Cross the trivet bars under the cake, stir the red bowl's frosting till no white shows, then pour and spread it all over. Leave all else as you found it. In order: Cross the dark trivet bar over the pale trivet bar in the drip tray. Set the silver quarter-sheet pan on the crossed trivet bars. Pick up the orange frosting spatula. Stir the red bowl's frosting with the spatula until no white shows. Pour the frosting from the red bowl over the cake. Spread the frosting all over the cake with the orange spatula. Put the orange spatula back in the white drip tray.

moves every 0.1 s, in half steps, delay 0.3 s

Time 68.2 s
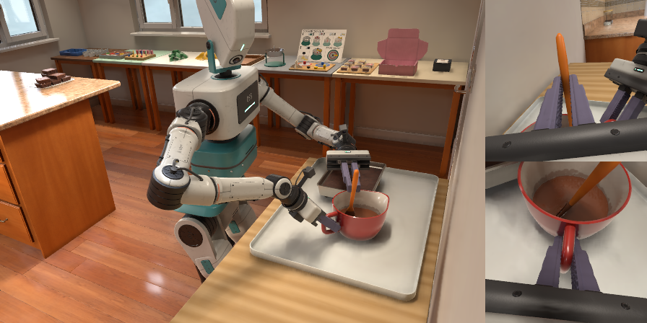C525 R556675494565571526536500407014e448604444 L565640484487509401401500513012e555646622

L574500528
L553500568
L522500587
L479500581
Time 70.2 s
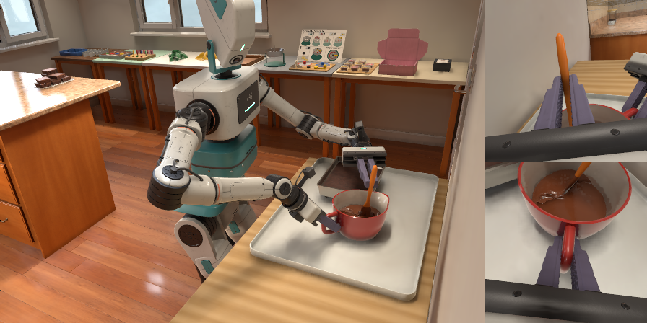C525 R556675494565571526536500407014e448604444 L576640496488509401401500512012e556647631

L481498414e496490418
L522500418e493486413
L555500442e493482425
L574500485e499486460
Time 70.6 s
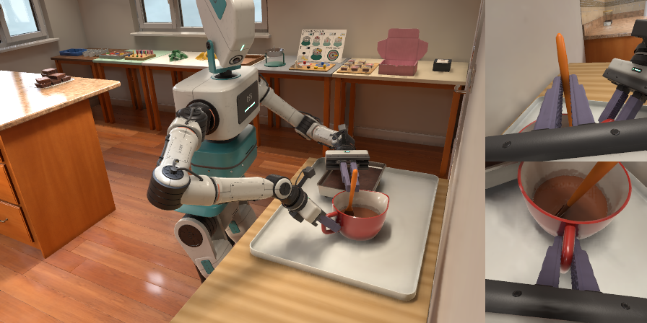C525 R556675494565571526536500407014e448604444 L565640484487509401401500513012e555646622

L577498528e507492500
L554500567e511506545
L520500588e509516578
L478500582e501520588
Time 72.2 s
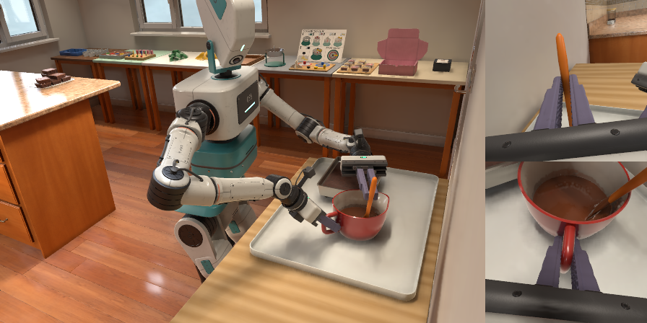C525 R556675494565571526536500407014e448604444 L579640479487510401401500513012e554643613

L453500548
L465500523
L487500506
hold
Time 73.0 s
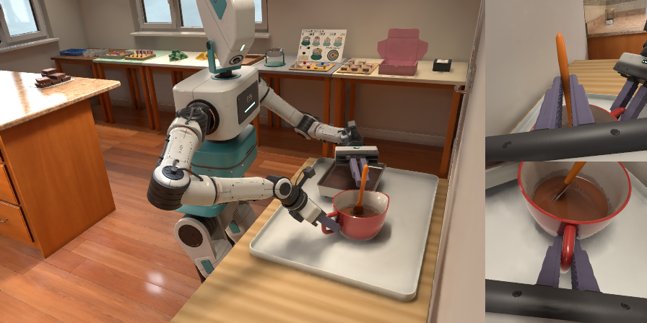C525 R556675494565571526536500407014e448604444 L574640495488510401401500512012e555647630

hold
hold
hold
hold
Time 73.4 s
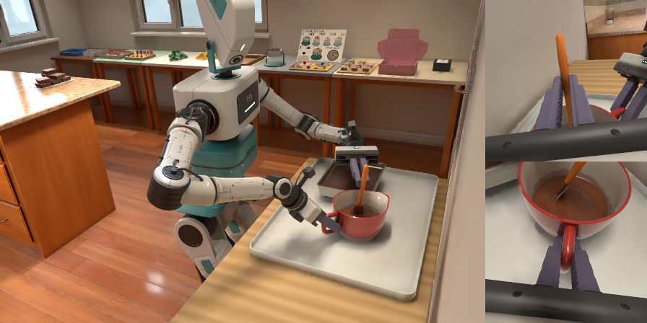C525 R556675494565571526536500407014e448604444 L574640495488510401401500512012e555647630

hold
L498480489498500501500
L497456478
L497432466497500499500
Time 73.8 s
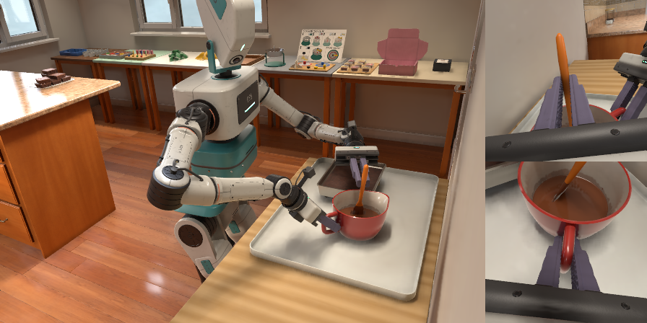C525 R556675494565571526536500407014e448604444 L574640495488510401401500512012e555647630

L497414463496500501500
L499400481
L504396509497502499500
L516422557497508499500
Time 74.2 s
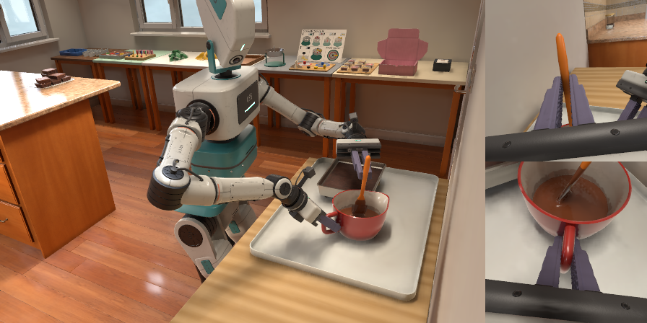C525 R556675494565571526536500407014e448604444 L573623488487508401401500513012e559640624

L524458594498512501500
L529484613498514501500
R500498500 L529500615497514499500
R501484502500498500500 L529508615497514499500
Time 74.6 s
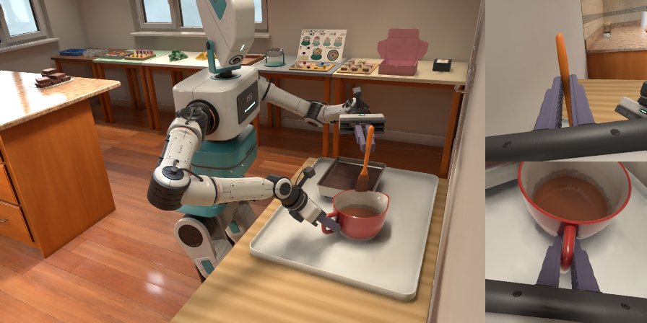C525 R556675494565571526536500407014e448604444 L577609502482507402402500518012e564633630

R503468501500496500500 L530512617498514501500
R507448503499492498500 L528514618498514501500
R517430503497486492500 L527516617497512499500
R524416503496478491500 L527518617499512498500
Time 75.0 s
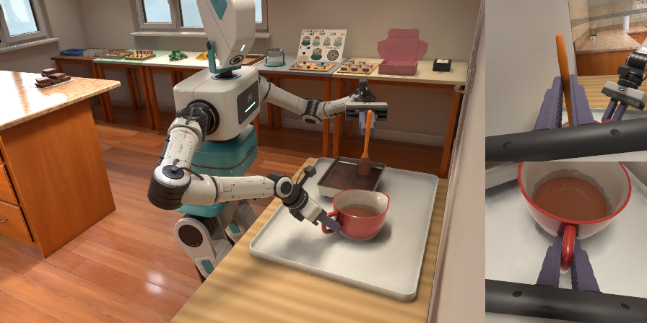C525 R555674494562574526538501407014e449603444 L584610524474506404404500526012e562636646

R528418506496474493500 L530518617500514500500
R533430507496472493500 L530518617498514501500
R535442506496470493500 L529518615498514501500
R534450508495468496500 L525516610498512501500
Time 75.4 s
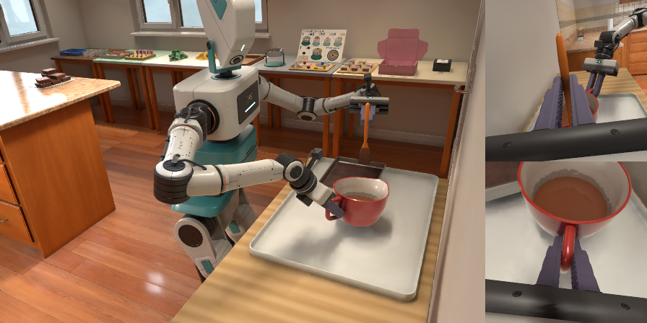C525 R559659496554577533554498416014e453600444 L590613549465505406406500535012e559636657

R534458508495468496500e554488505 L523512600497512499500
R533466509496470498500e550486510 L520510585497512499500
R532468508496470498500e551490512 L516508571500510500500
R530472509496468498500e553494515 L511506555500506500500
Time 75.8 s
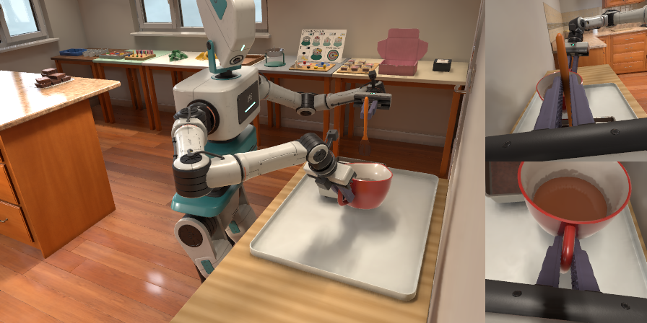C525 R566650497542581541574495433014e466597445 L596616573457504410410500543012e559632663

R532474508496468498500e553494518 L508504540499504498500
R532478508496468498500e559496523 L503504522500504500500
R531484506497468499500e559494528
R531484506498470501500
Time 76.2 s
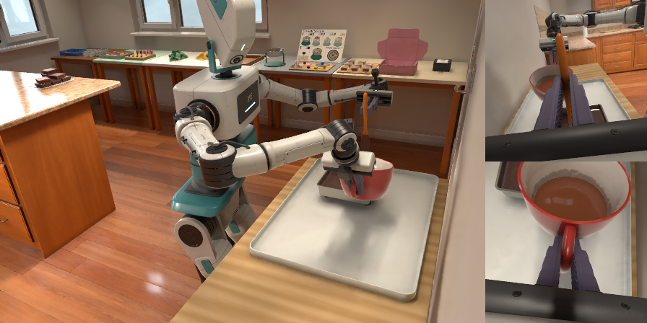C525 R573645499528585544589494455014e481594449 L600618585452503412412500548012e560629663

R529486507497470499500
R527488508497468499500 L498498501
R528490506497468502500
R527492504499470503500
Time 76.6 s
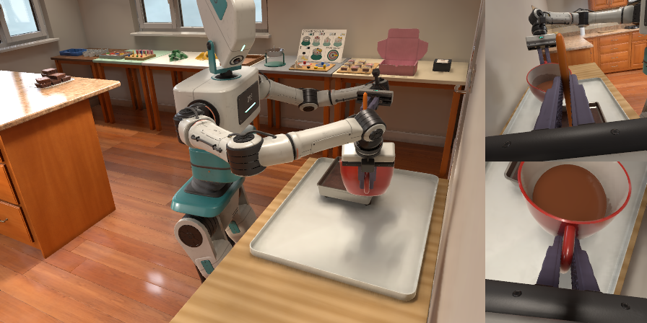C525 R580644500514589544598495479014e496592458 L600618586451504413413500549012e561629663

R522496504498470501500
R519496504498474501500
R517494503499478503500
R512494504501484502500
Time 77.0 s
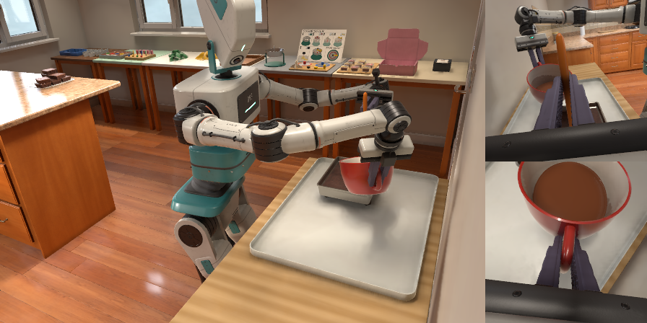C525 R586643501500592540600498505014e511590470 L600618586451504413413500549012e561629663

R507494503503490501500
R501492502506494501500
hold
R497494502
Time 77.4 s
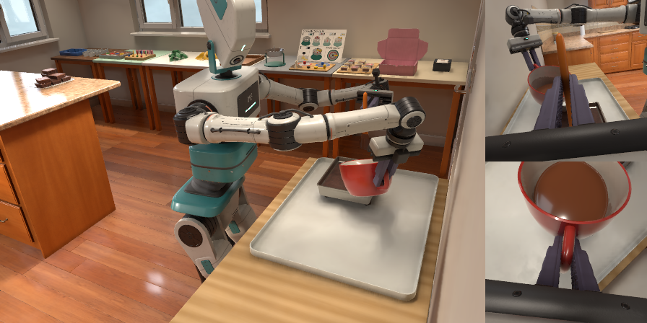C525 R589644501494593536598500518014e518589481 L600618586451504413413500549012e561629663

hold
hold
hold
hold
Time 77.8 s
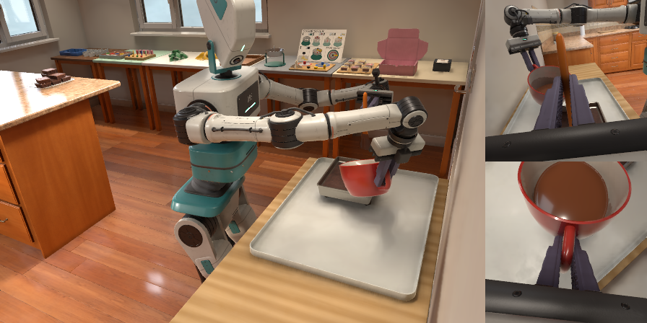C525 R589644501493593536598500519014e519589482 L600618586451504413413500549012e561629663

L497498499
hold
L498498501
hold
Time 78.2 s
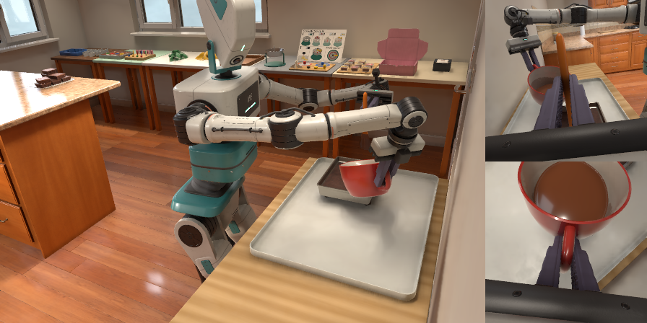C525 R589644501493593536598500519014e519589482 L600618586451504413413500549012e561629663

hold
R496486505500500500500
R496480508493500497500
R494476509491500497500
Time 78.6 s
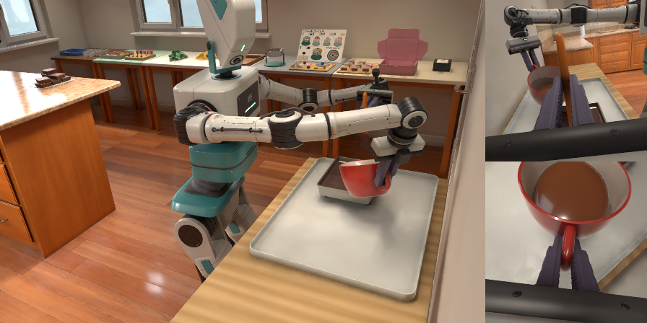C525 R589644501493593536598500519014e519589482 L600618586451504413413500549012e561629663

R494478509491500497500
R497478509491500497500
R494478509491500497500
R494478509491500497500
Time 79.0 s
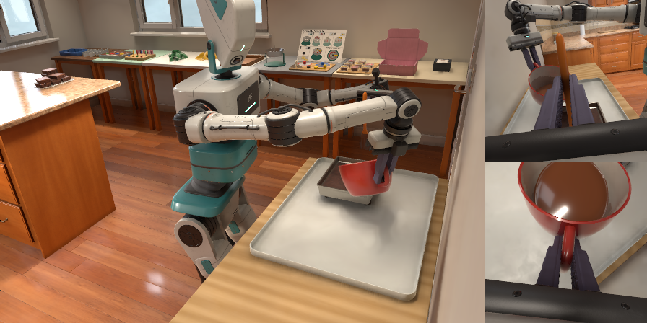C525 R589641503496597524598499519014e517585479 L600618586451504413413500549012e561629663

R496478508491500497500
R497478509492498498500
R498478511492498498500
R496478512489500498500
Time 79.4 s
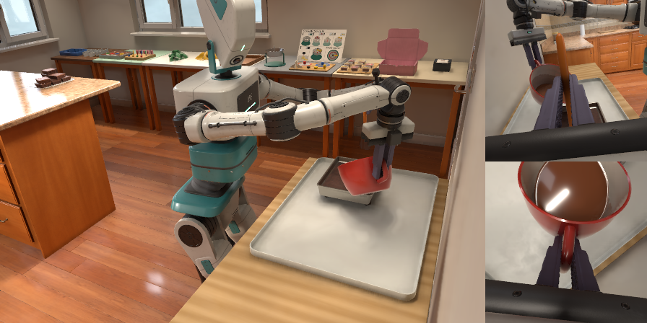C525 R588638504500599512598498519014e516581479 L600618586451504413413500549012e561629663

R494478513488500496500
R494478516491500497500
R496478515489500498500
R495480518489500498500
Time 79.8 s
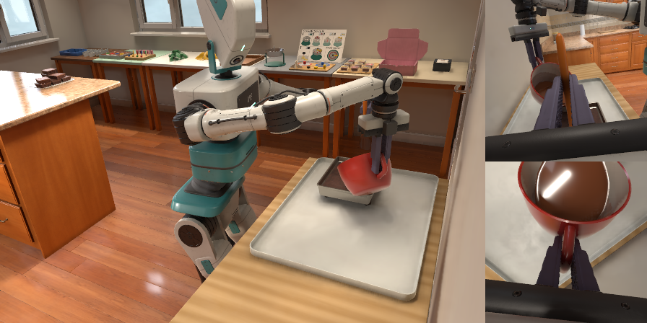C525 R588635506503600499598498520014e516577481 L600618586451504413413500549012e561629663

R495480518489500498500
R495480518489500498500
R495480518487500499500
R495480518486500497500
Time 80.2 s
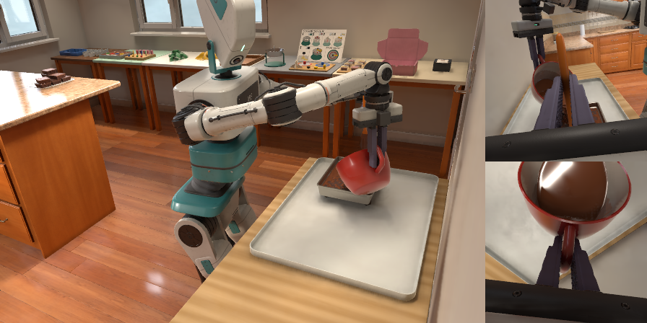C525 R587632509505599487598498520014e517573485 L600618586451504413413500549012e561629663

R494480521488500496500
R493480522488500496500
R494480523487500499500
R494480523484500498500
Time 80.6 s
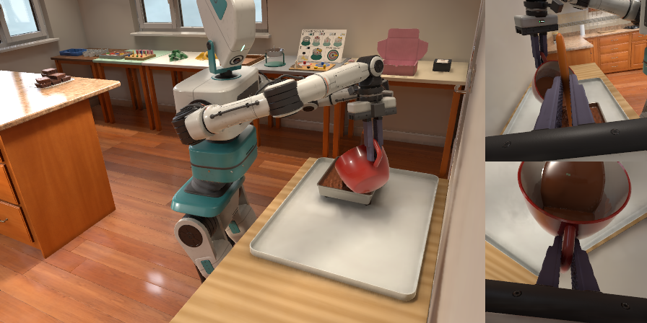C525 R587629513508596474598498521014e518570490 L600618586451504413413500549012e561629663

R495480525485500496500
R493480526486500497500e505484533
R494480523486500497500e504482536
R496480522485500496500e503482537
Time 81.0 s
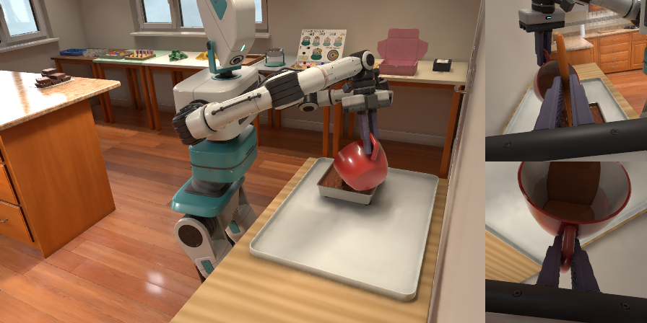C525 R586626518510592462598498521014e520567497 L600618586451504413413500549012e561629663

R494480523484500498500e504488538
R493480526484500498500e501484545
R495480525483500497500e496476548
R494480523483500497500e497482545
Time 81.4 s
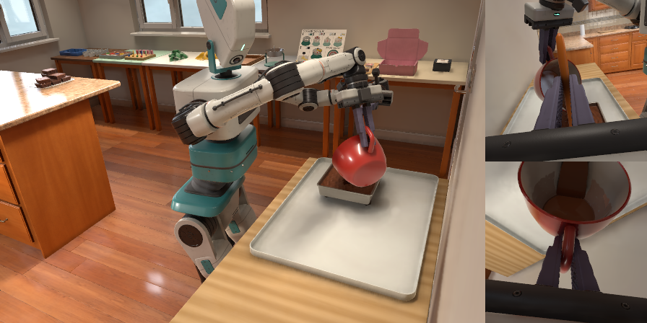C525 R584622523511587451598499521014e521563506 L600618586451504413413500549012e561629663

R494480523485500496500e499490542
R494482521486500497500e500496536
R497484517489500498500e500496529
R497490509493500497500e499496517
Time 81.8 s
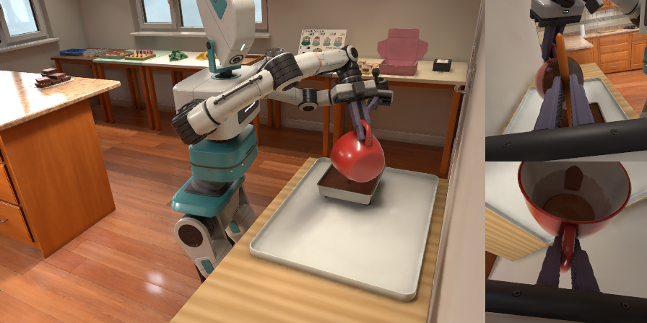C525 R583619528514579441598499521014e521560516 L599618586451504413413500549012e561629663

Re499498506
hold
R500496500
hold
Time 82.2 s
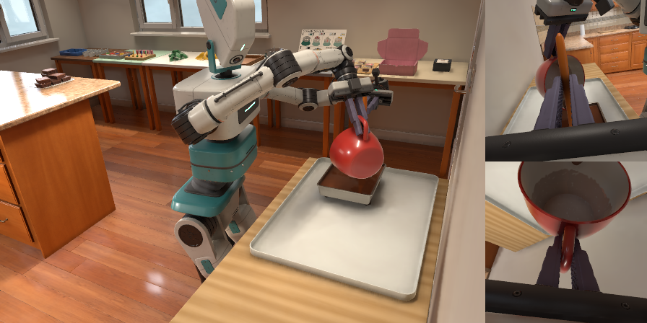C525 R583617531515576436598499521014e521560520 L599618586451504413413500549012e561629663

hold
R501504487509500503500
R506512472521500506500
R509518456531500506500
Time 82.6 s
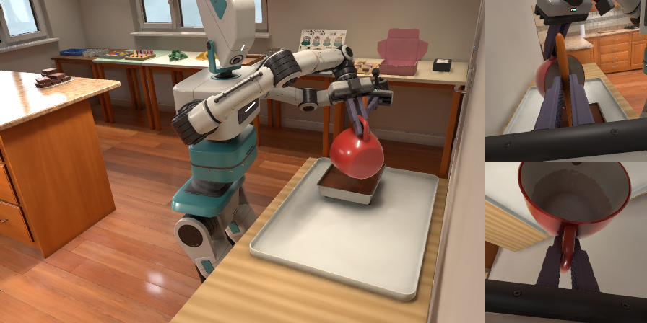C525 R583617531515576437598499521014e521560520 L600618586451504413413500549012e561629663

R511522447538500506500
R509524441543500507500
R507524442543502507500
R496520457538512499500
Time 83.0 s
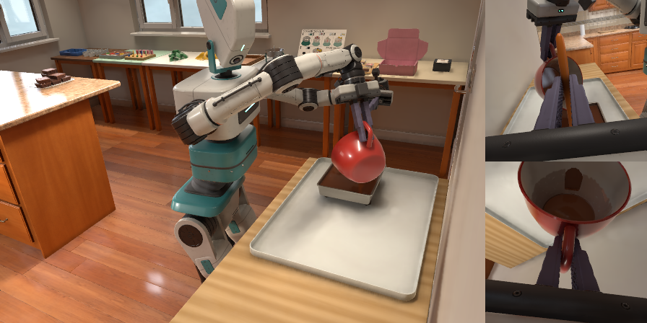C525 R585621522511589455598499521014e519562504 L600618586451504413413500549012e561629663

R482516473533524492500
R473514484530532487500
R469514487529534486500e452510424
R468518485527534487500e447514427
